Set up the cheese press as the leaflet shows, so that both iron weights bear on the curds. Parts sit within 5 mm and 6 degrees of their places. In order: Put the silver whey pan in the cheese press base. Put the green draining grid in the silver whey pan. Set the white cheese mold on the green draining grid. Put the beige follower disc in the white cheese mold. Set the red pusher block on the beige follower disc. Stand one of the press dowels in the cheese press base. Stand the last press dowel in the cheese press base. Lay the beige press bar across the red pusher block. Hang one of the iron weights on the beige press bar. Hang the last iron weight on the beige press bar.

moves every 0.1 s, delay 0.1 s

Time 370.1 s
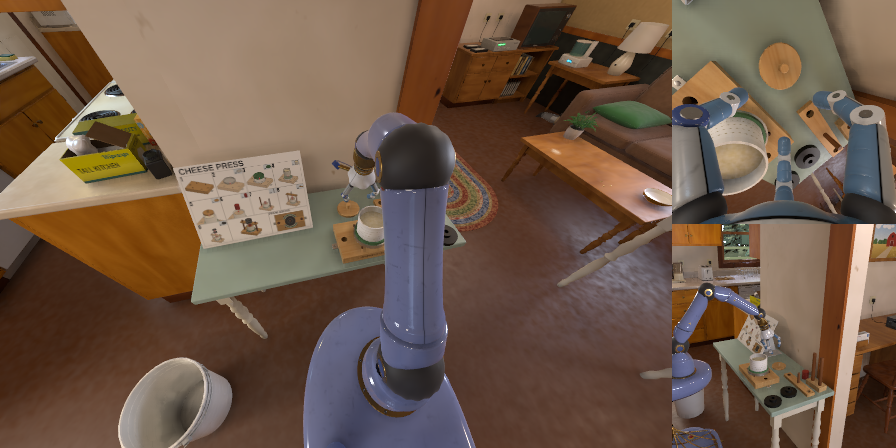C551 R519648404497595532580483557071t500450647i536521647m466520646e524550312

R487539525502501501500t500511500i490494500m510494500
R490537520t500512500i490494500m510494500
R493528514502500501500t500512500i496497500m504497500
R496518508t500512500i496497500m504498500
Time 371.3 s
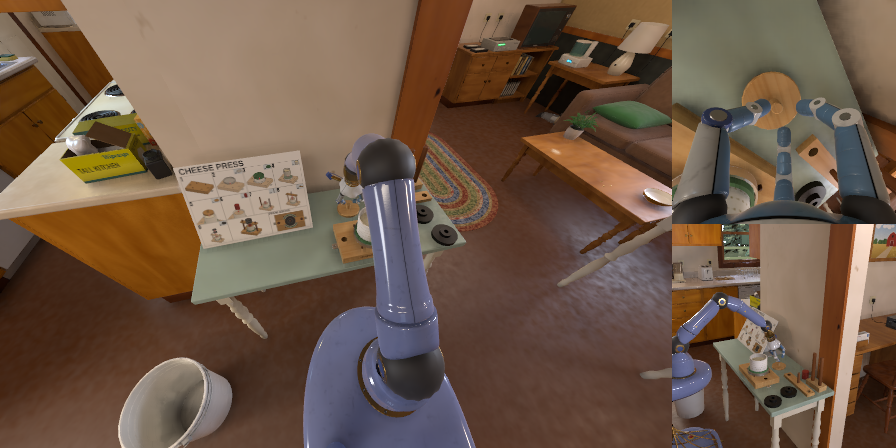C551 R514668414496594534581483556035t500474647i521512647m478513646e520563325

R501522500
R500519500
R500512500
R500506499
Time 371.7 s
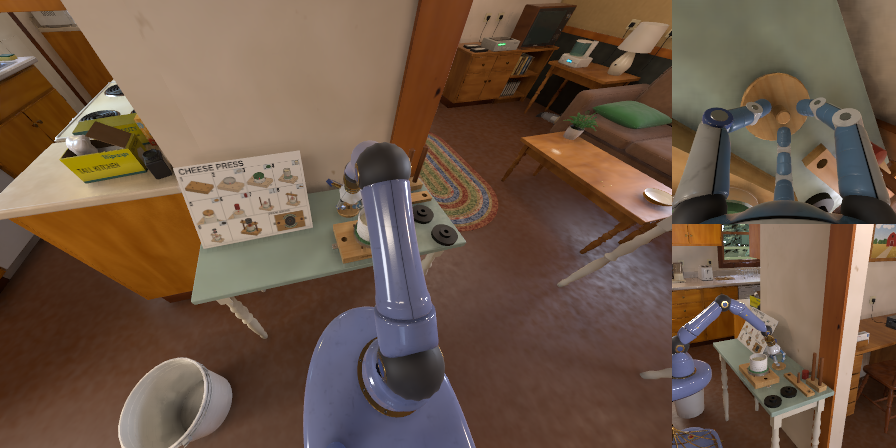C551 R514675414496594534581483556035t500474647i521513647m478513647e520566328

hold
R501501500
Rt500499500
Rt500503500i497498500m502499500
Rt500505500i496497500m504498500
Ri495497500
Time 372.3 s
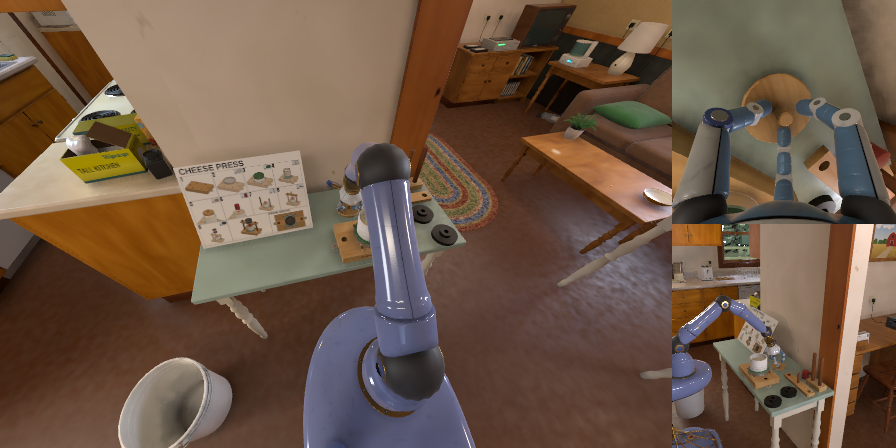C551 R514676414496594534581483556030t500478647i520511647m479512647e520566328

Rt500505500i495497500m504497500
Rt500505500i495497500m504497500
Rt500505500i495497500m504497500
Rt500505500i495497500m505498500
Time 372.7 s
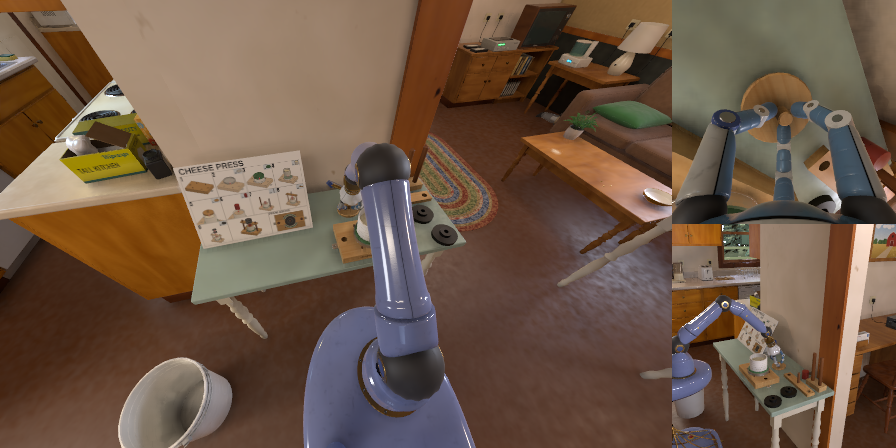C551 R514676414496594534581483556019t500483647i515508647m484509647e520566328

Rt500499500i499500499m505498500
Rt500499500i500500499m502499500
Rt500510495i486492492m512493493
Rt500519490i476486485m520488486
Rt500520489i475485483m522487484
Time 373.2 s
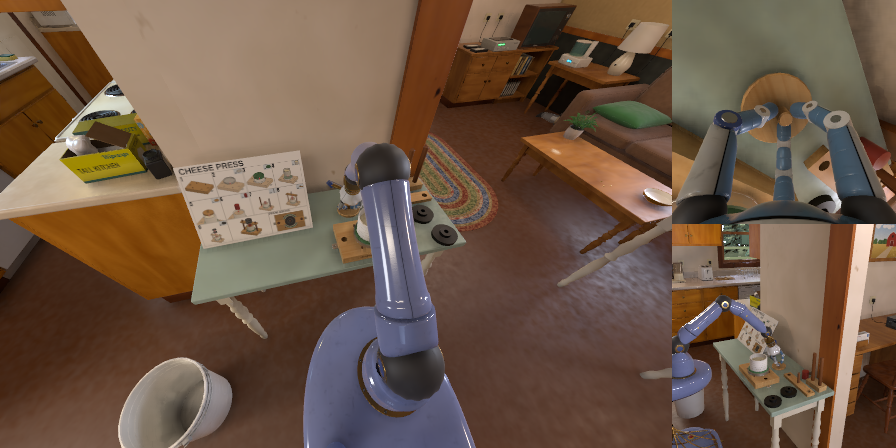C551 R514676414496594534581483556015t500484647i514508647m487507647e520566328

R500498500t500519490i477486484m521488485
R500493500
R500486499i478486485
R501474497500501500500e505486489
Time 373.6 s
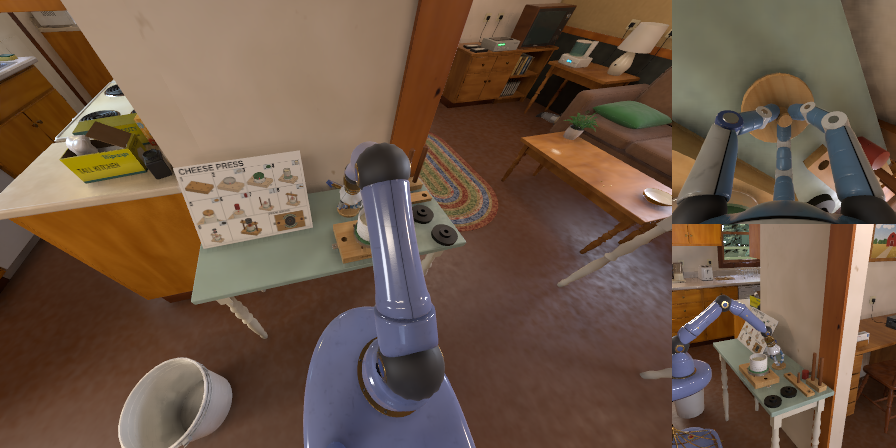C551 R514675414496594534581483556012t500486646i512507646m488507646e520566328

R503463494e507481483
R506453489499501500500t500521488i475485482m524486483e506476476
R507448485t500523486i472483479m526484480e505474472
R509447480498502500500t500526484i470482476m529482476
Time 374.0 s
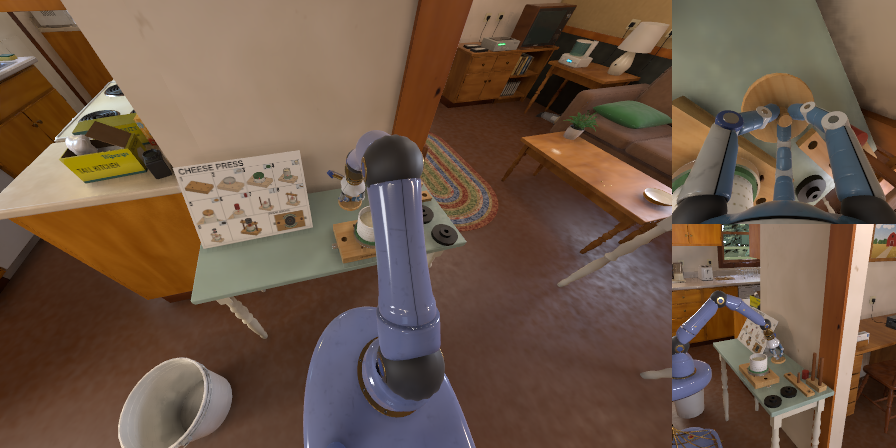C551 R516657410497594534581483555012t500486646i512507646m488507646e523555317

R511451476498503501500
R515459469498503500500
R519469460497504500500
R522482454496504500500
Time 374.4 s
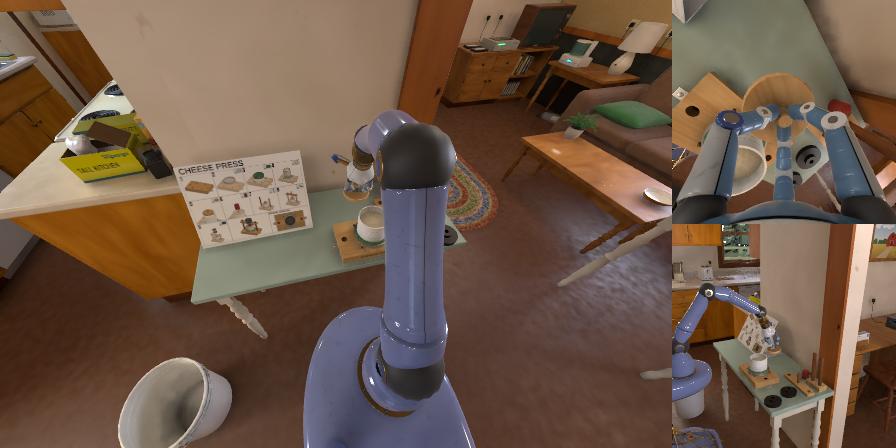C551 R520640401497594533583484553012t500486646i511507646m488507646e525546306

R524494452496504500500
R521503455496504500500
R518508462496504500500
R512511475
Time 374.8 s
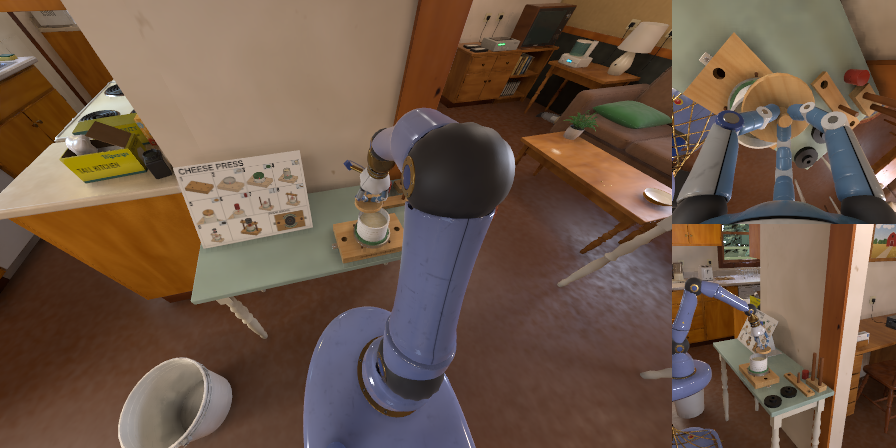C551 R530636379499596529587486548012t500486646i511507646m488507646e530538288

R506511487
R502508495
Ri471482477
R500500500499501500500
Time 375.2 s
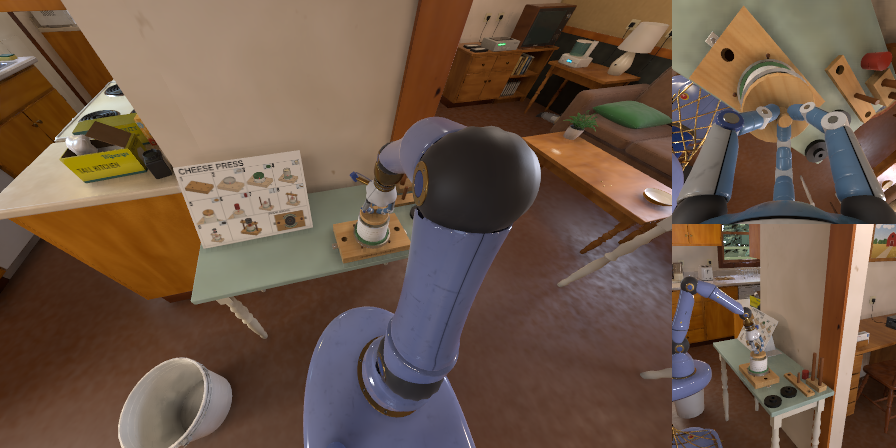C551 R533640374500596527587487547012t500486646i511507646m488507646e530538287

hold
hold
R501503501
R502506501
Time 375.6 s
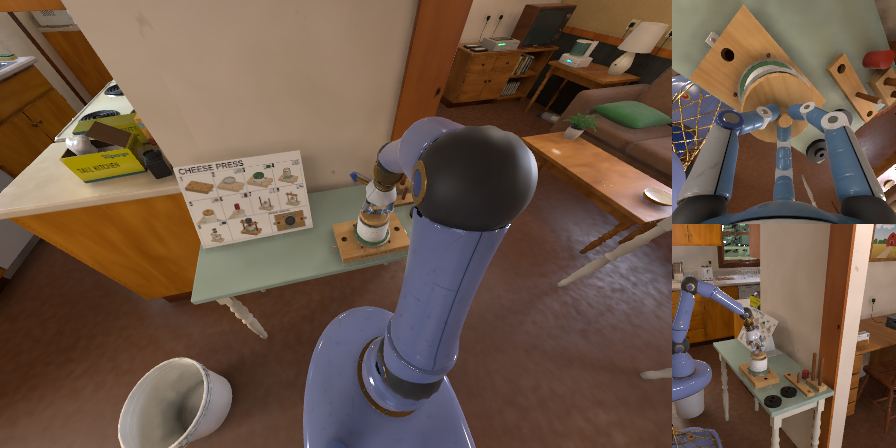C551 R533640374500596527588487546012t500486646i511507646m488507646e530538287

R502506501
R501504500
R500504500
R500506500i472481477m528481476
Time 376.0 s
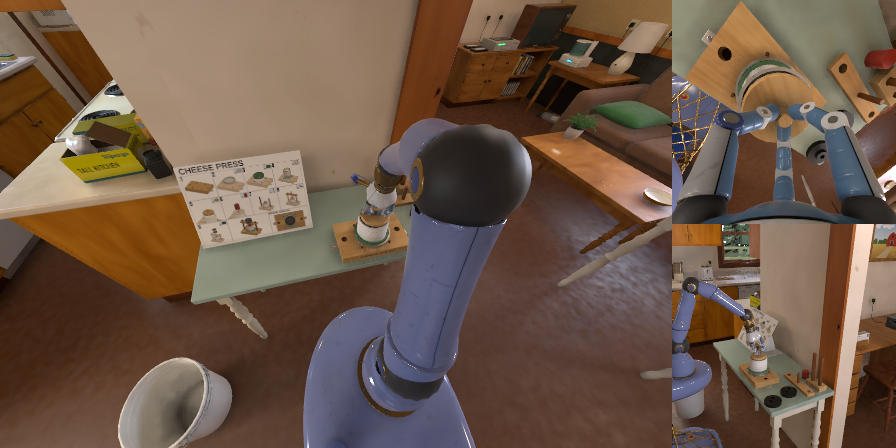C551 R533642374500596527588487546012t500486646i511507646m488507646e530538289

R500508500
R500509500
R500509500
R500508500
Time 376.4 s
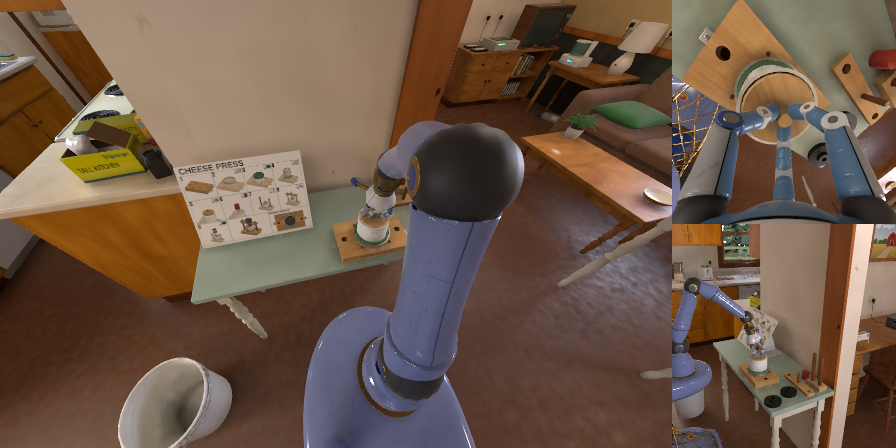C551 R533646374500596526588487546012t500486646i511506646m488507646e530539291

R500507500501500500500
R500505499
hold
R500501500
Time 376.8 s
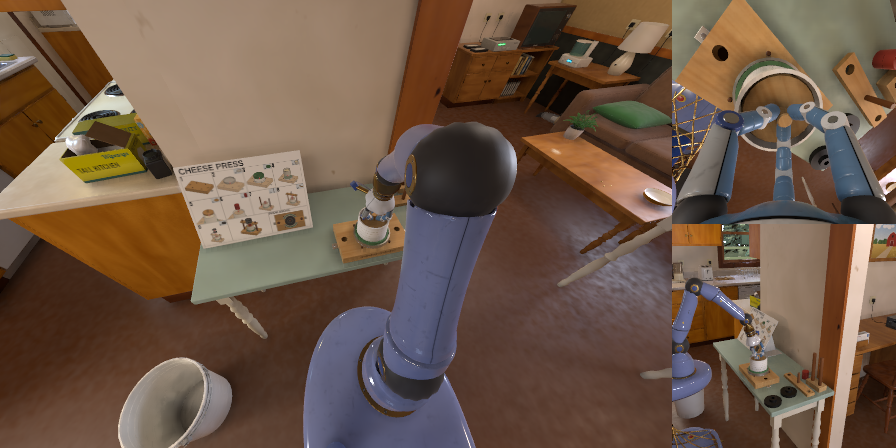C551 R533649374500596527588487546012t500486646i511506646m488507646e530540292

hold
R500500500
Rt500520489i478485485m522485484
Rt500507497i492495496m508494496
Rt500499500i501500500m499500500
Rt500499500i501500500m499501500
Rt500499499i501501499m499501499
Rt500498499i501501499m499501499
Rt500494500i505503500m495502500
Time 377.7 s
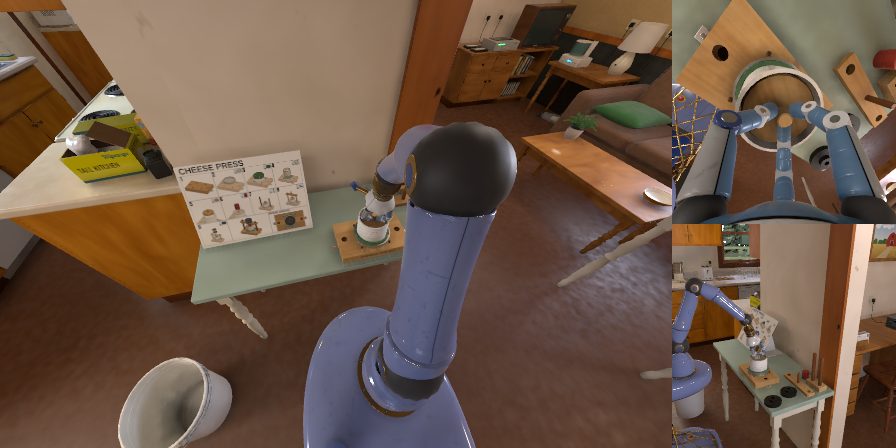C551 R533649374500596527588487546017t500483646i514508646m486508646e530540292

Rt500493500i507504500m493504500
Rm495503501
Rt500496501
R500499500t500497501
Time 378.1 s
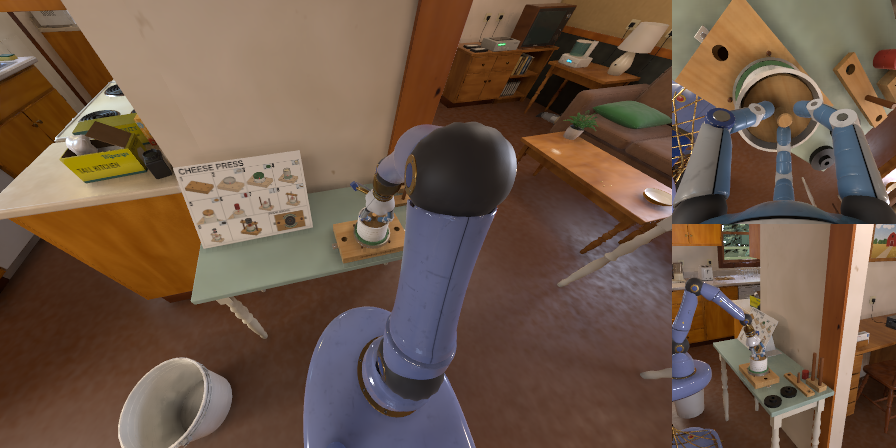C551 R533649374500596527588487546030t500477646i520511646m480511646e530540292

R500495500i499500500
R500489500t500503499i495497498m505497498
R500478500t500506498i493496497m507496497
R500470500t500501501i501500501m499501501
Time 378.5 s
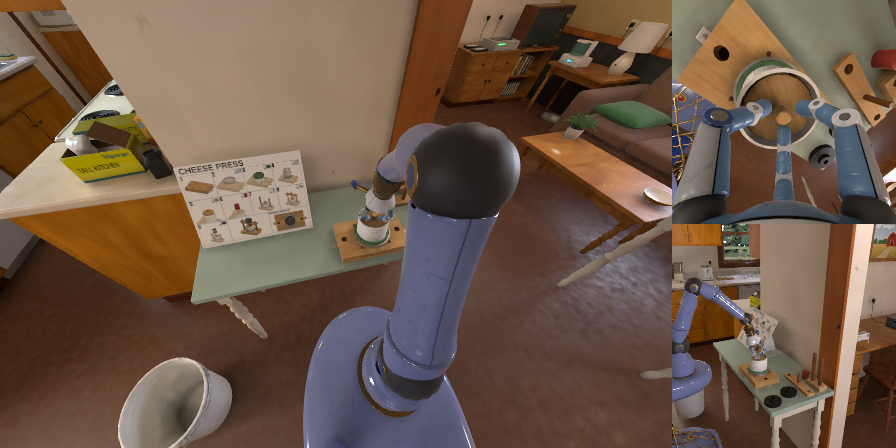C551 R533646374500596527588487546027t500477646i518511645m482510646e530539289

R500469500502500499500t500498501m496502502
R500474499504500499500
R500484499504500499500
R500494500504500499500
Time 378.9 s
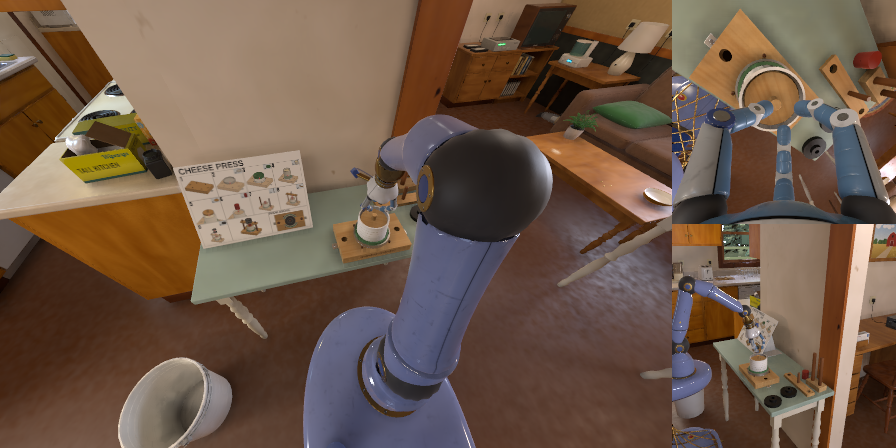C551 R533634374501595531587484546030t500477647i520511647m480511647e531537282

hold
hold
hold
B501497500
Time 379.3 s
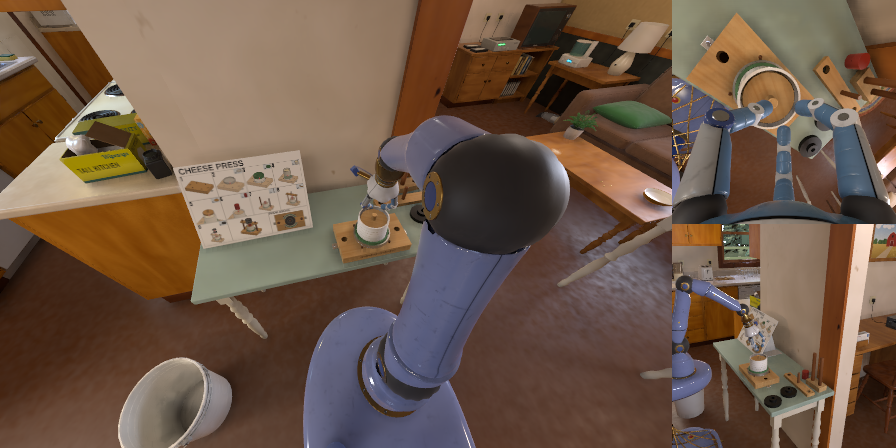C551 R533633374502594534587482546031t500477646i520511647m480511647e531536281

B505488500
B510475500
B515463501
B519454501
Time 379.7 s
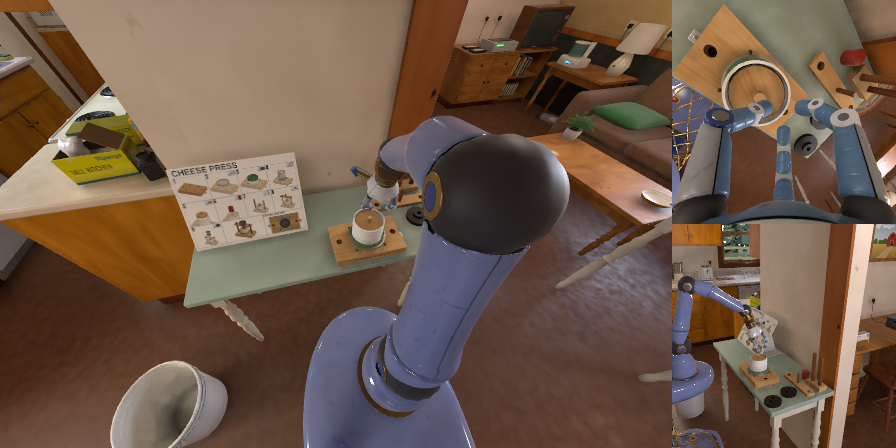C551 R533633375502594534587482546031t500477646i520511647m480511647e531536281

B522447501
B523443501
B524443501
B522447500
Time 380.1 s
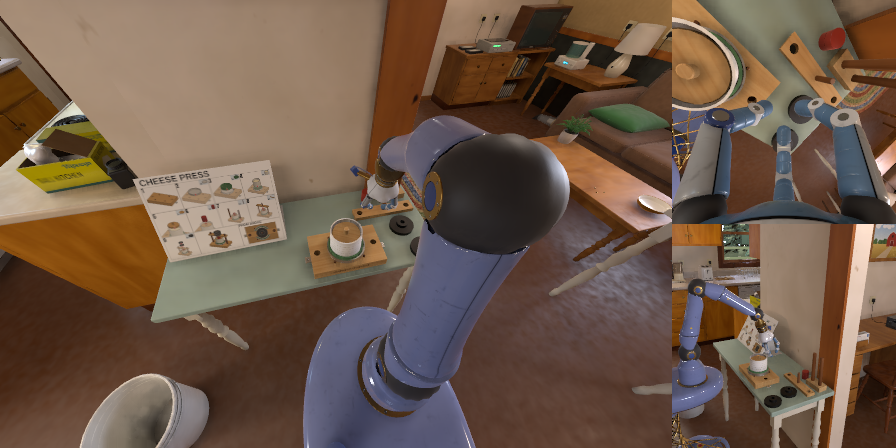C551 R533633374502594534587482546031t500477646i520511647m480511647e528536279

B519453500
B515462501
B511474501
B506487500
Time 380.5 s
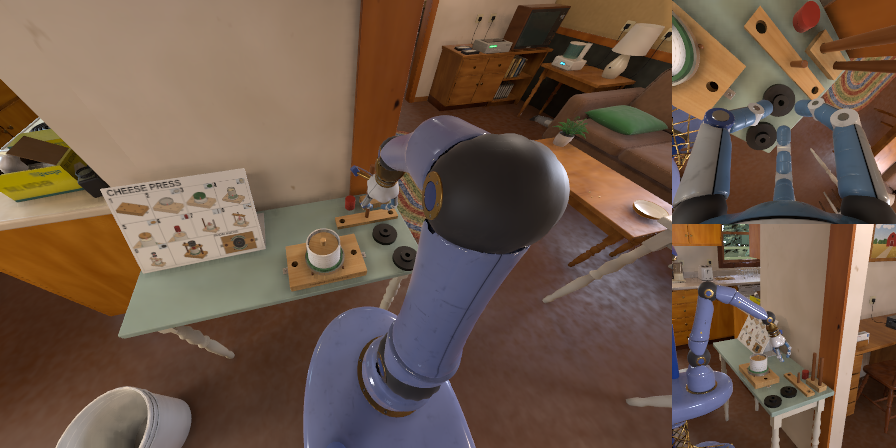C551 R533633374501594534587483546031t500477646i520511647m480511647e530536281

hold
hold
hold
hold
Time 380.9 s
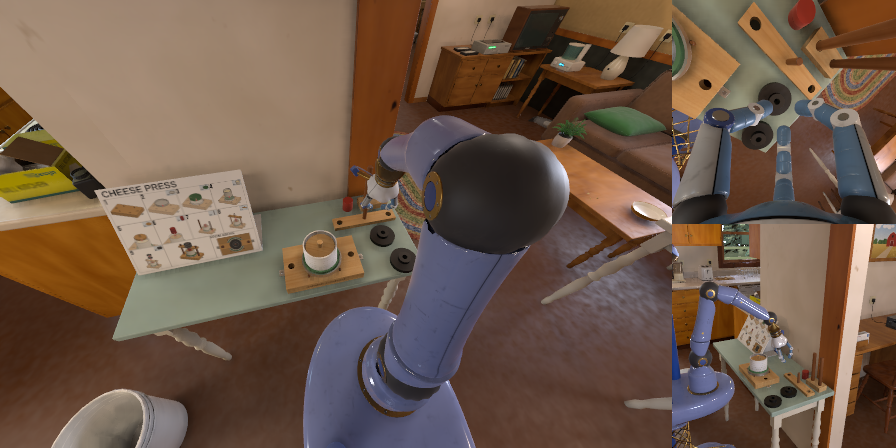C551 R533633374502594534587482546031t500477646i520511647m480511647e531536281

hold
R499494503t500498500i502501500m499501500
R496489508500499500500t500493500i506504500m494504500
R489492522501498500500t500488500i511507500m489507500
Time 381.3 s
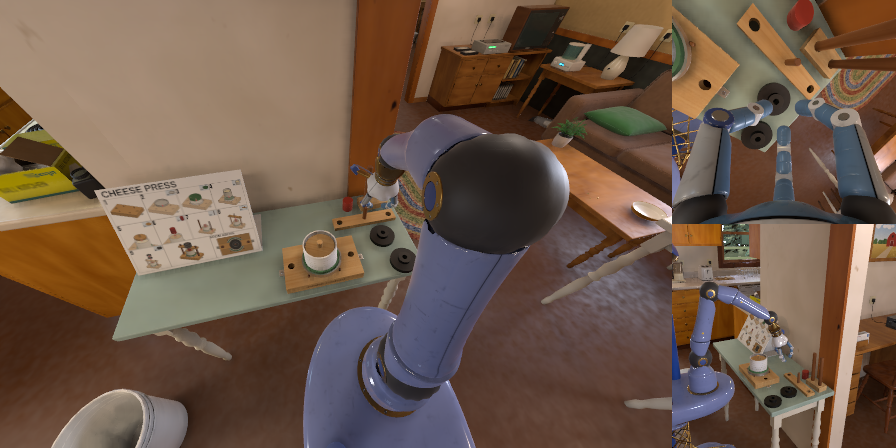C551 R533631376501594534587482546035t500474646i522512647m478512647e531536281

R482498536501497500500t500486500i512507500m487507500
R478503545501496501500m491505500
R478507546502496501500i505503500
R480517543503496500500
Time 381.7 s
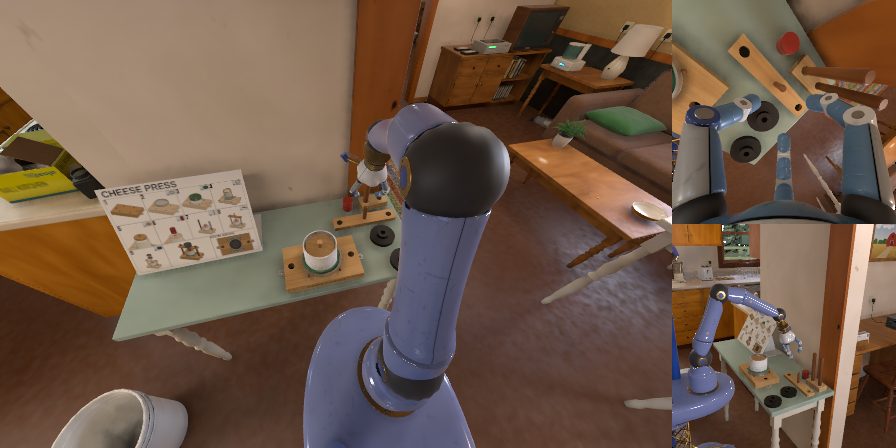C551 R524632393499594535585482550062t500461647i533519647m467519647e527541296

R481529539503496500500
R483538534502497501500
R486542530502498501500
R488543525502498500500
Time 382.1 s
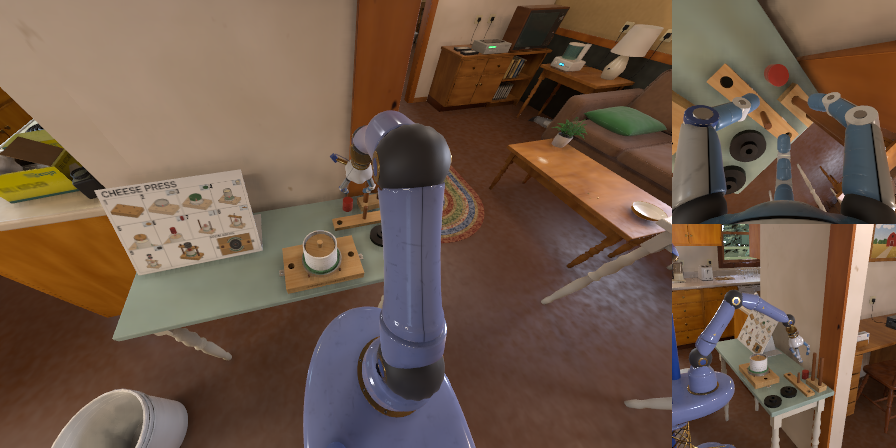C551 R517647408497593536583482553063t500460647i534520647m466519647e523551313

R490541521502498500500
R493532515
R496521509502499501500
R498509504
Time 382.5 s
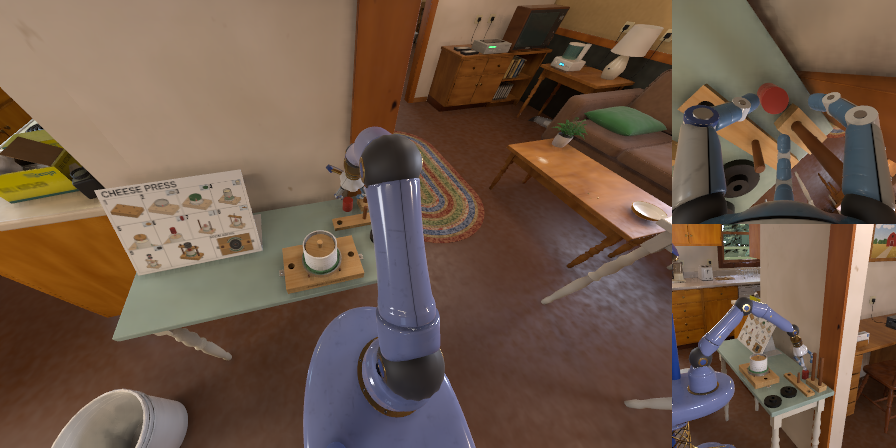C551 R514660415497593537582481555063t500460647i534520647m466519647e521559321

R500503501
R500500500500500500500
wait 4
R501500500
hold
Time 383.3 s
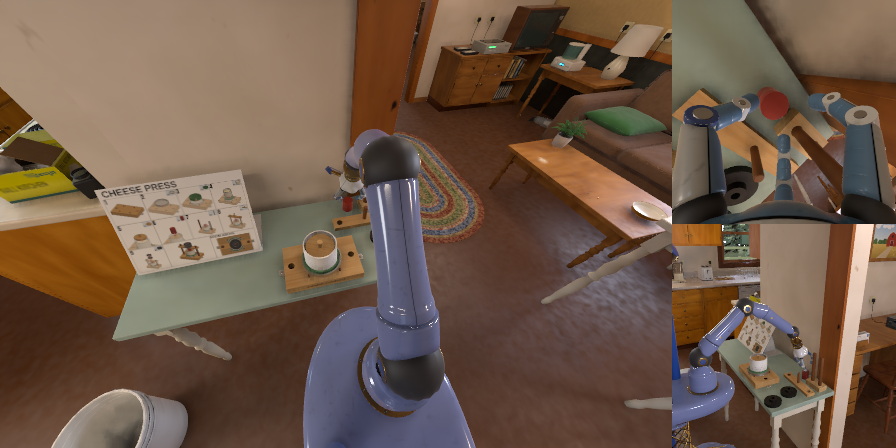C551 R514661416496592538581481555063t500460647i534520647m466519647e521560323

hold
R500499500
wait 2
R500504500
R499510501
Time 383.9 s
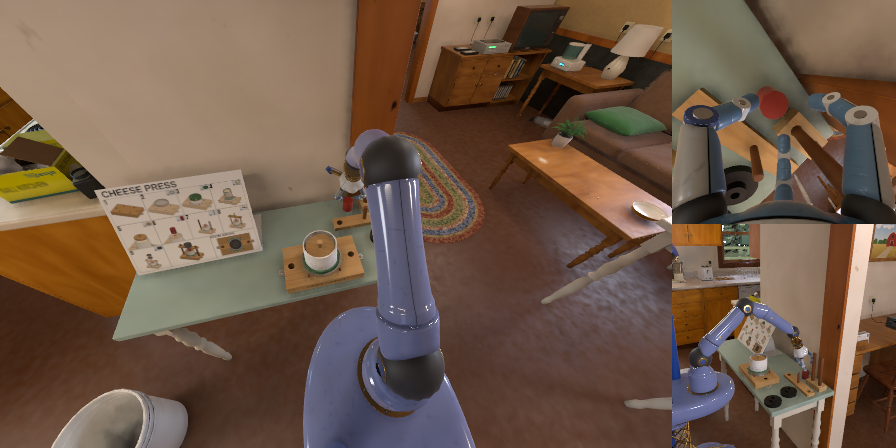C551 R514662416496592538581481555063t500460647i534520647m466519647e521560323

R499518501
R499523501
R500523500
R500519500
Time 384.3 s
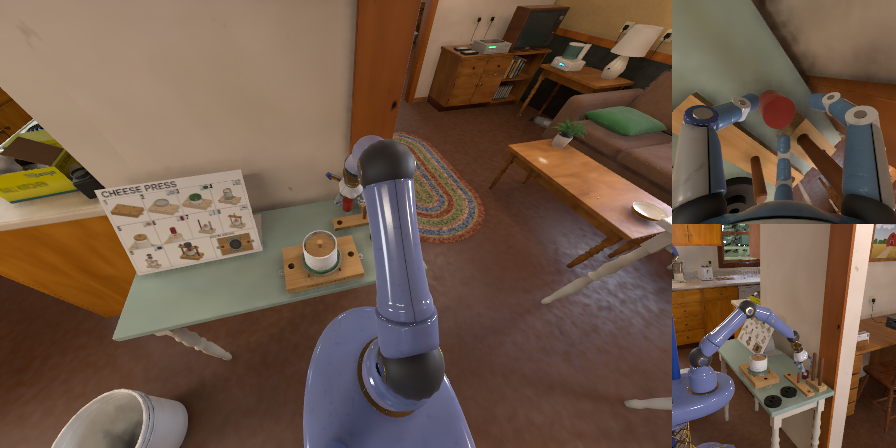C551 R514670416496593538581481555063t500460647i534520647m466519647e521564326

R500513500
R500509500
hold
hold
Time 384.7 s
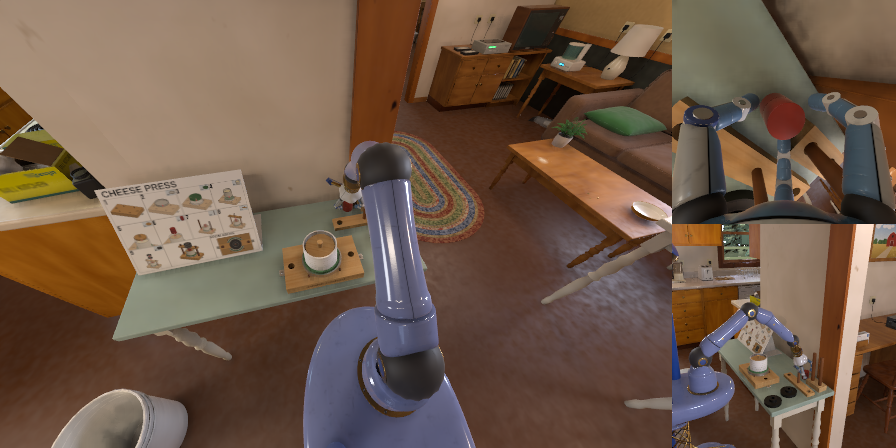C551 R514675416496593538581481555063t500460647i534520647m466519647e521566328

hold
Rt500505500i496497500m505497500
hold
Rt500505500i495497500m505497500
Rt500505500i495498500m505497500
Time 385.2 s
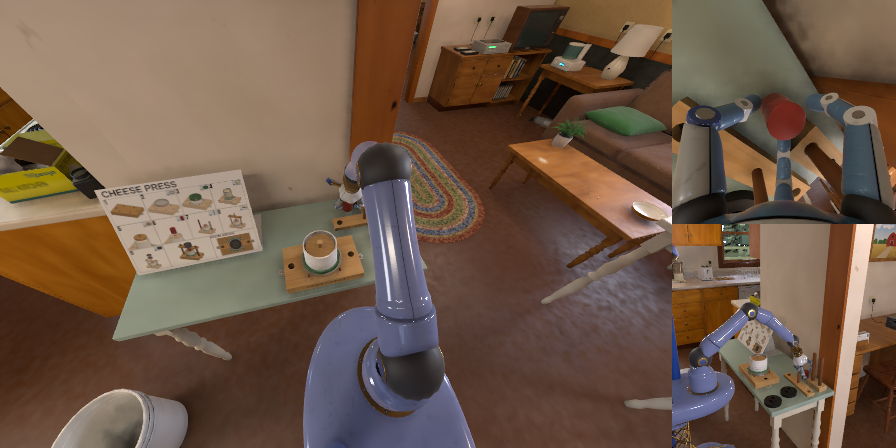C551 R514675416496592538581481555056t500464647i531518647m469518647e521566328

Rt500505500i495498500m505497500
R500500500t500505500i495497500m505497500
Rt500505500i496497500m505497500
Rt500501500i499499500m501499500
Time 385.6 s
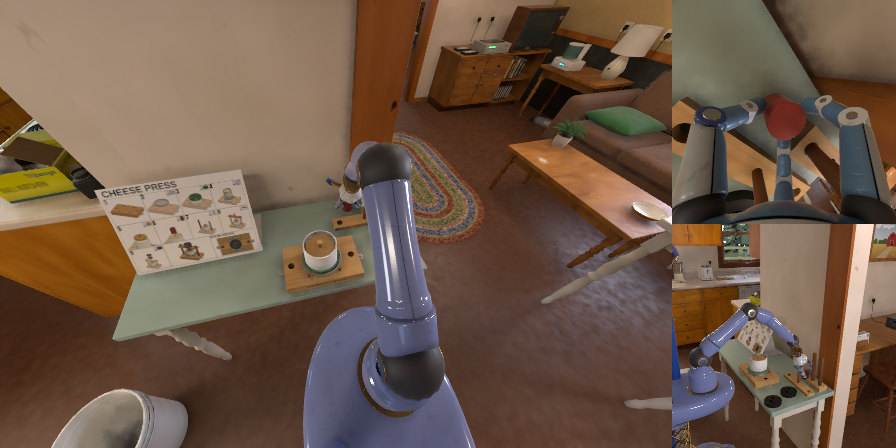C551 R514675416496592538581481555044t500470647i526515647m475514647e521566328

Rt500510496i487493494m513492494
Rt500520492i475486487m525485486
Rt500527487i467481479m533481478
Ri470482482m532481480
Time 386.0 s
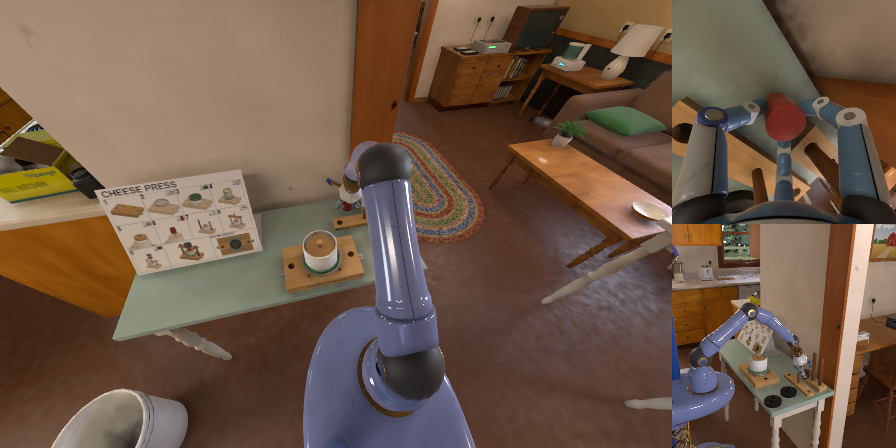C551 R514675416496592538581481555039t500471646i523514645m477513646e521566328

R500497500
R500491500m531482481
R499482497
R497471492500499500500
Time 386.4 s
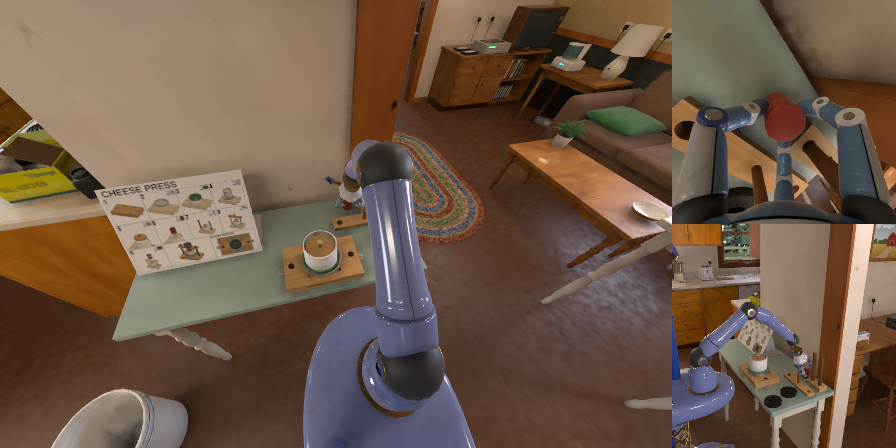C551 R513671415496592538581481555038t500472646i523514645m477514646e521564326

R495463484499497500500
R492459475499496499500m530481481
R490458469499495499500
R488458465498495499500
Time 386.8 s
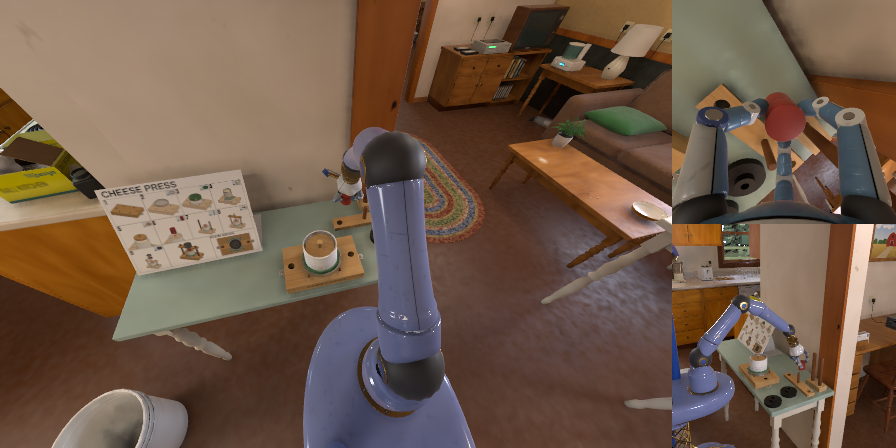C551 R510654406494593537578481560038t500472646i523514645m477513646e521552314

R488461463497495500500
R486466460497494500500
R485472456498493499500
R483478452498493499500
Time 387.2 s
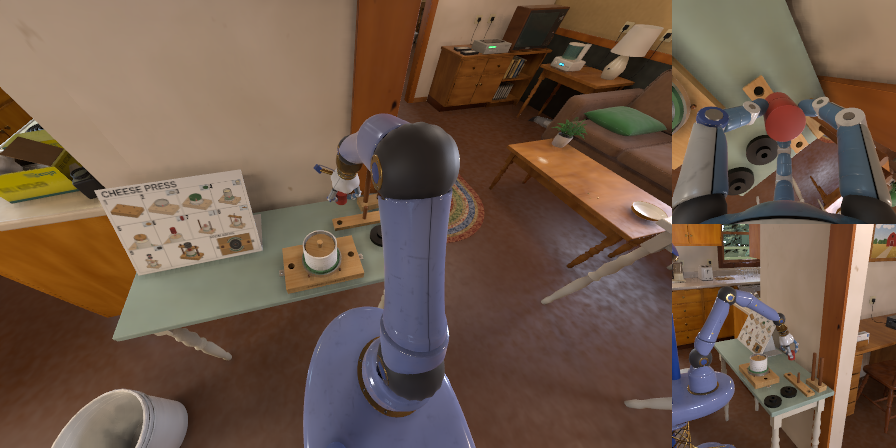C551 R504639389492593535572481567038t500472646i523514645m477513646e523542296

R483485450497493499500
R482492449496492499500
R481496448497492500500
R482499447497492500500i472482483m530480481
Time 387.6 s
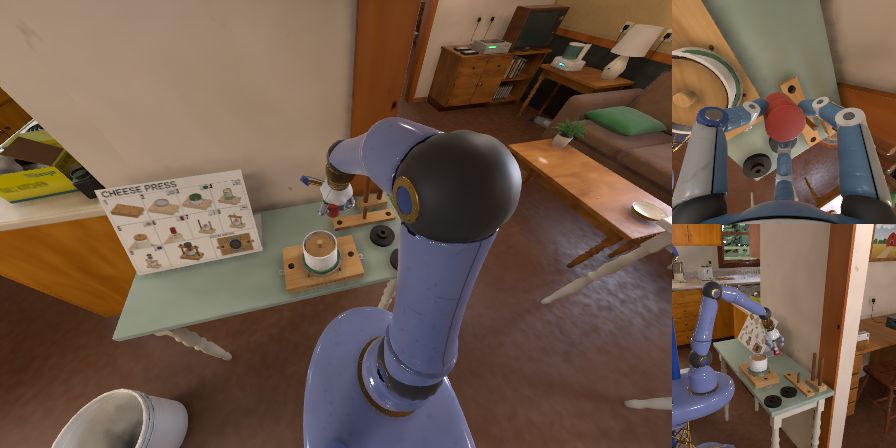C551 R496635367489594531564483575038t500472646i523514645m477513646e526536280

R483500451497492500500
R484502457497493500500
R488503467497495500500
R493504478498497500500
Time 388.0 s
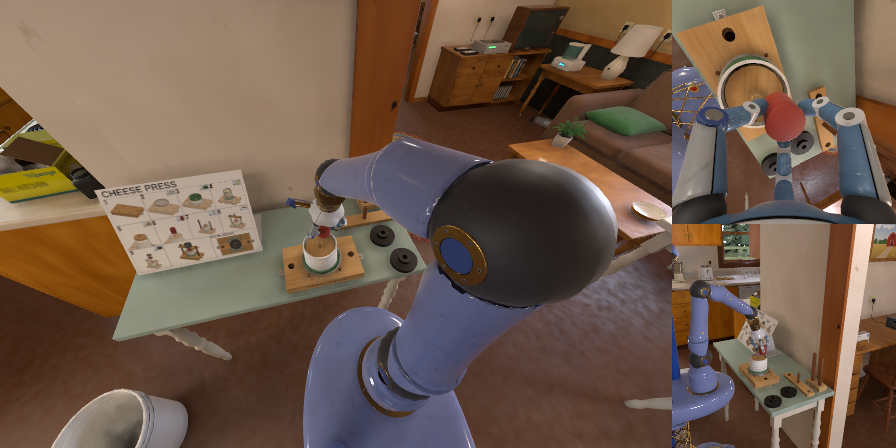C551 R490635351487595528557484581038t500472646i523513645m477513646e529535270

R496503488499498500500
hold
hold
R500500500499500500500
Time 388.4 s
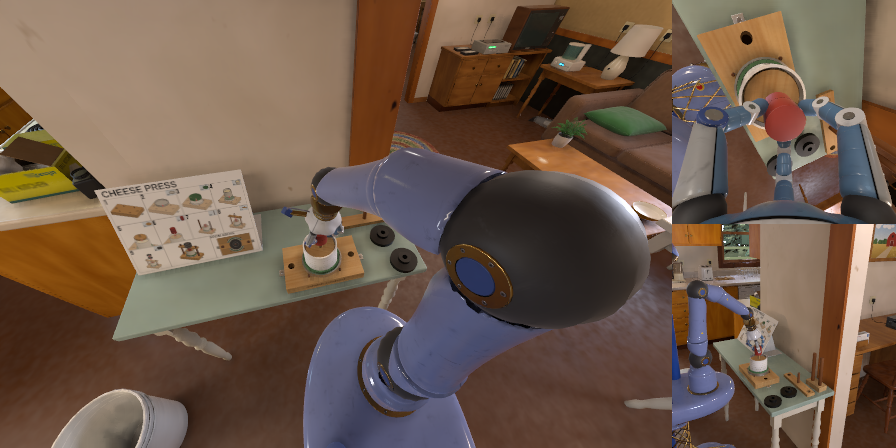C551 R489636346486595527555485582038t500472646i523513645m477513646e530535267

hold
hold
R499502500498500499500m529479481
R498505501497500499500
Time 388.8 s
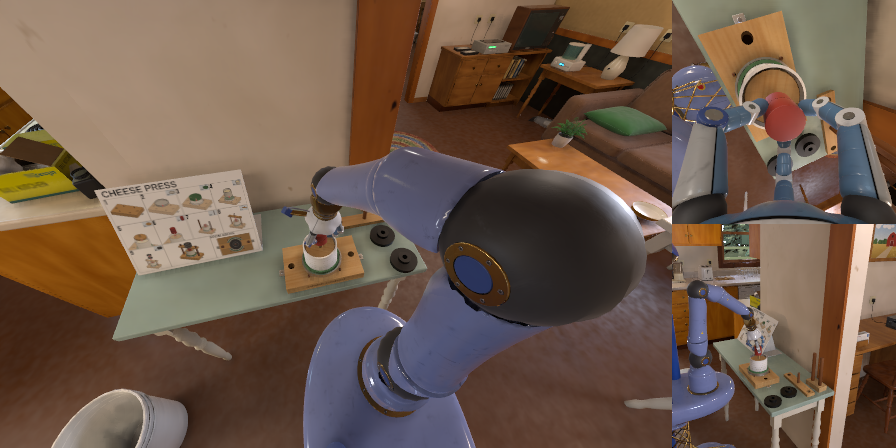C551 R489636346486596526555486582038t500472646i523513645m477513646e530535267

R498506501498500499500
R500504500
R500504500
R500506500
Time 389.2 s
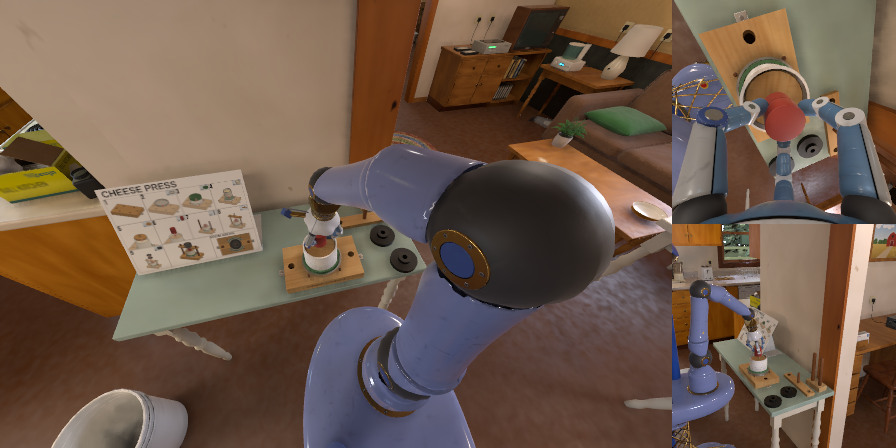C551 R488639346488596524555487583038t500472646i523513645m477513646e528535271

R500511500
R500514500
R500511500
R500506500
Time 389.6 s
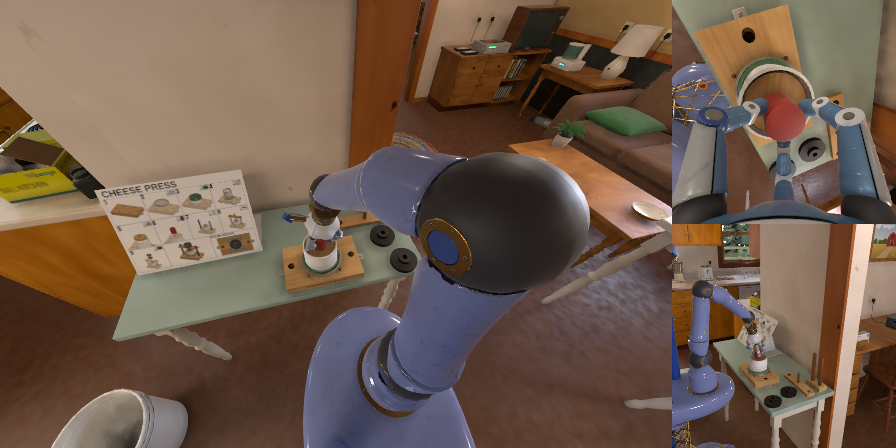C551 R488644346488596523555487583038t500472646i523513645m477513646e527535273

R501502500
hold
R500500500
hold
Rt500520491i479485489m523484487
Rt500507498i492495497m508494497
Rt500499500i500500501m499500500
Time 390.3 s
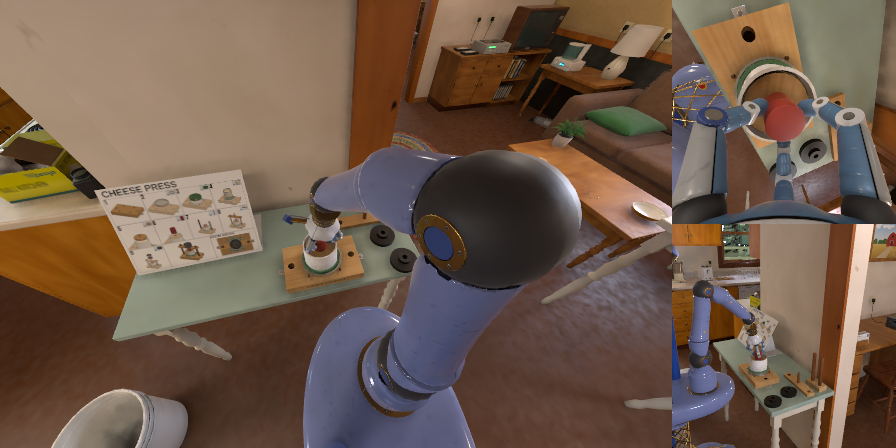C551 R488644346487596523555487583038t500472646i523513645m477513646e527535274

Rt500499500i501501500
R500501500t500499500i501501500m499501500
Rt500498500i502501499m499501500
Rt500494500i505503500m494503500
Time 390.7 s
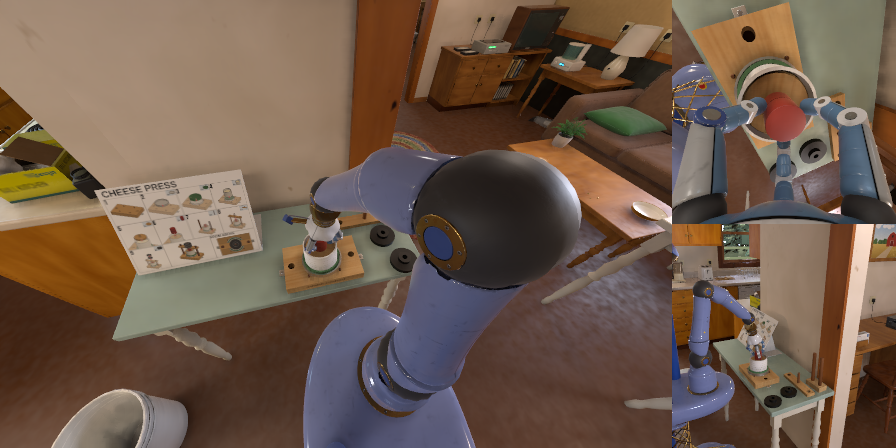C551 R488645346487596523555487583044t500469646i525515646m475514646e527535274

Rt500493500i507503500m492505500
Rt500496500m494504500
Rm497502500
R500498500
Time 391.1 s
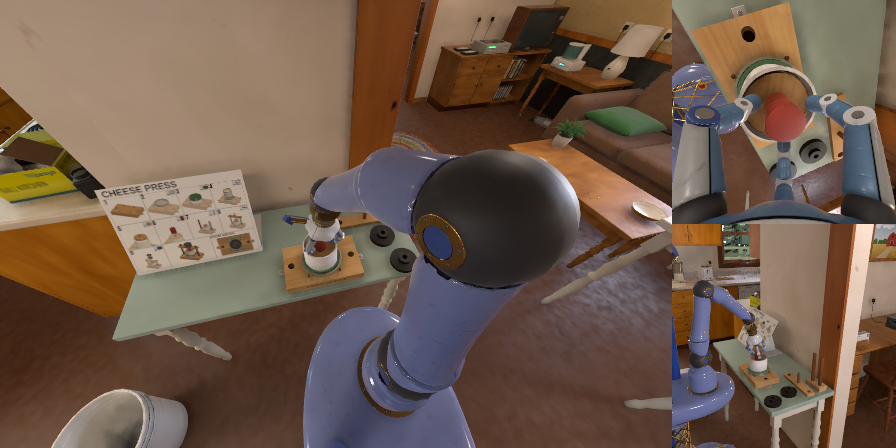C551 R488645346488596523555487583058t500463646i531518646m468518646e527535274

R500492500
R501483500
R502469502500501500500
R505459507500502500500
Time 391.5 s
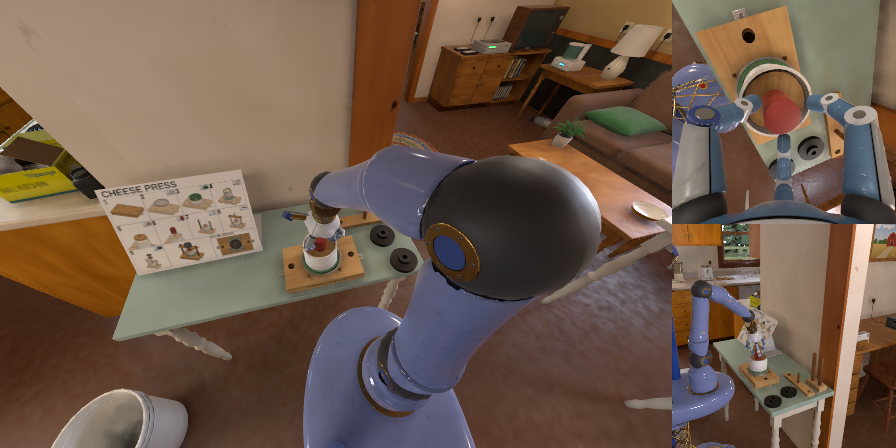C551 R488639346487596524555487582058t500463646i532518646m468518646e528535271

R513462521500505500500
R521471535500508500500
R526480544501509500500
R528485546502510500500
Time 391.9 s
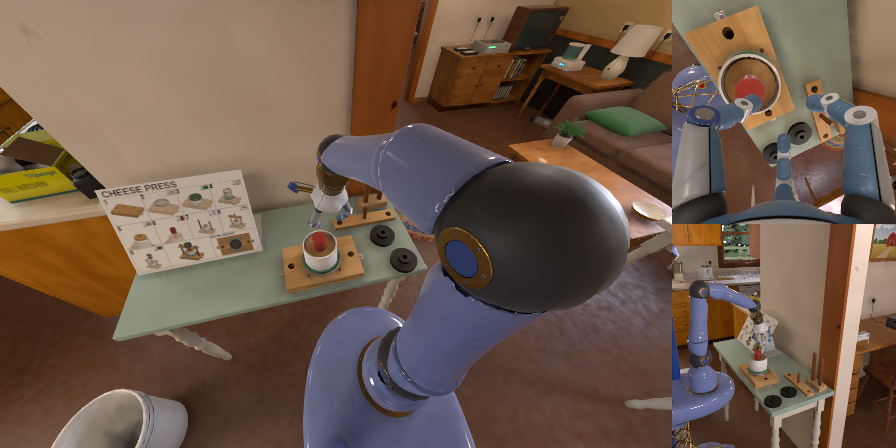C551 R496624360489596525563487576058t500463646i532518646m468518646e529535272

R528491546503511500500
R528495547503511500500
R529498548503511501500
R529499548503511501500
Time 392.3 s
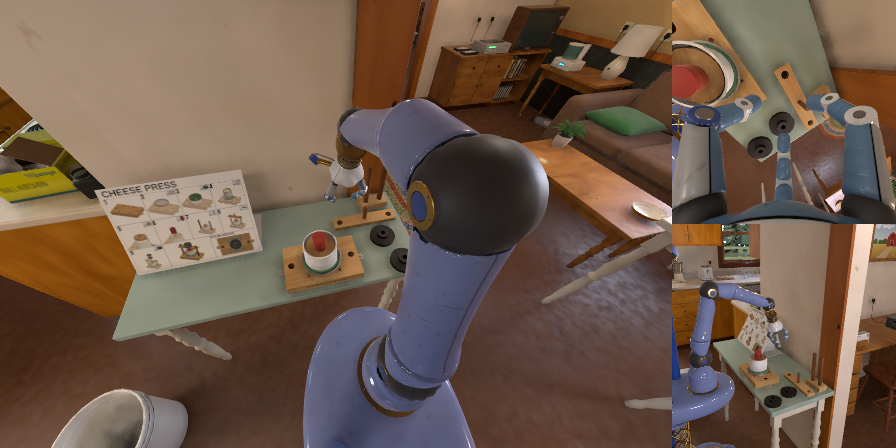C551 R507621377493595529573486567058t500463646i532518646m468518646e527536281

R529500548503511501500
R529500547503511501500
R529500548503511500500
R528500547503511500500
